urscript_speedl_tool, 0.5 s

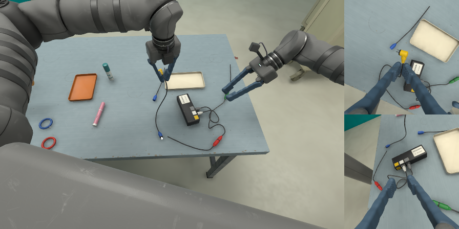R 221 487 399, -70 68 -22, -12 20 97, 28. L -31 446 447, -3 99 12, 92 -1 39, 3. Camera 612, 0 85 53, 100 0 0

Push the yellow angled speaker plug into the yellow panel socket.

speedl(in_tool([0.053, -0.013, 0.038, 0.46, 0.60, 1.04]), a=5) # right
rq_move(197) # right
speedl(in_tool([-0.205, 0.110, 0.009, 0.00, 0.19, 0.14]), a=5) # left
rq_move(254) # left
